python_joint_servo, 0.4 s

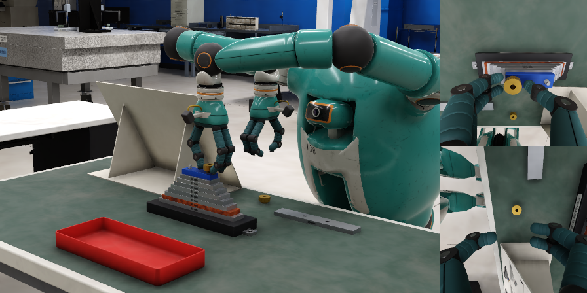R joints 111 49 -75 129 -79 85 -88, 317 -48 123, -1 0 -100, 98 18 -1, 47, tips 0 -33 129, 12 32 131, -12 31 130. L joints 120 34 -91 75 -70 82 -19, 529 -1 136, 1 0 -100, 13 -99 0, 32, tips 0 25 145, 12 -24 146, -12 -25 147. Torso joints 448. Base. Camera 1454 1155 499, -62 -75 -21, -77 64 1
right.servo_j([1.930, 0.862, -1.308, 2.243, -1.380, 1.482, -1.532])
right.gripper.move(0.047)
right.move_thumb(0.000, -0.033, 0.129)
right.move_index(0.012, 0.032, 0.131)
right.move_middle(-0.012, 0.031, 0.130)
left.servo_j([2.098, 0.602, -1.588, 1.312, -1.230, 1.424, -0.340])
left.gripper.move(0.032)
left.move_thumb(0.000, 0.025, 0.145)
left.move_index(0.012, -0.024, 0.146)
left.move_middle(-0.012, -0.025, 0.147)
torso.move(0.448)
base.move(0.000, 0.000, 0.000)

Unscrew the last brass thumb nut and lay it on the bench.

right.servo_j([1.935, 0.864, -1.304, 2.245, -1.377, 1.485, -1.530])
right.move_index(0.012, 0.032, 0.130)
left.servo_j([2.063, 0.606, -1.516, 1.324, -1.287, 1.469, -1.269])
left.move_index(0.012, -0.023, 0.146)
left.move_middle(-0.012, -0.025, 0.146)
torso.move(0.447)
